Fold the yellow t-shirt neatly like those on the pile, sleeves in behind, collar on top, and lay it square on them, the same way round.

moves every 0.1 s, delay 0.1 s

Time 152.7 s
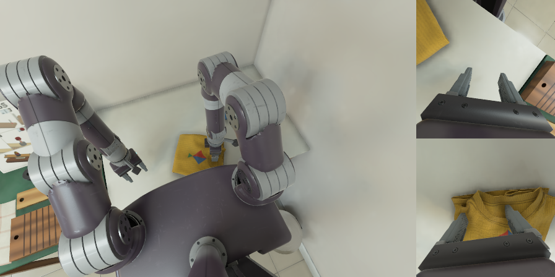C565 R509715339499600503505504400084e508588340 L426694302512598482424497435059e419568313

R524502513499487500500
R525503514500488499500
R526503513500489499500
R526503512500490500500
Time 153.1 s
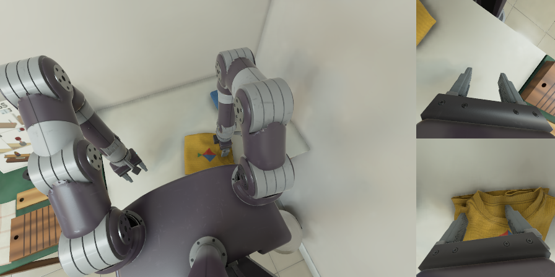C565 R520715345499600503525504403084e520588343 L426694302512598482424497435059e419568313

R526503512500491500500
R525503512499492499500
R524503511499493499500
R523503510500494499500
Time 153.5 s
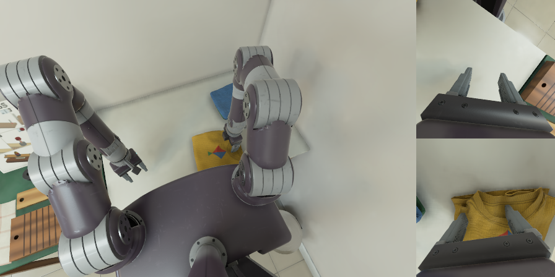C565 R529715350498600503535503406084e530588345 L426694302512598482424497435059e419568313

R521503509500495499500
R519503508499497500500
R517503507499497500500
R514503505
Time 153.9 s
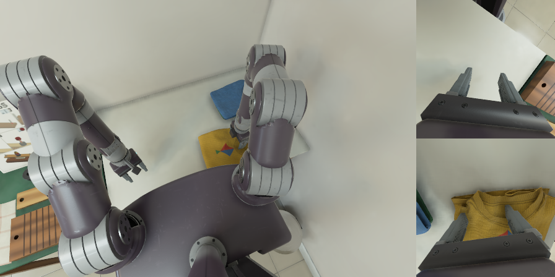C565 R537715353498600503541504409084e538588347 L426694302512598482424497435059e419568313

R510503504500498499500
hold
hold
hold
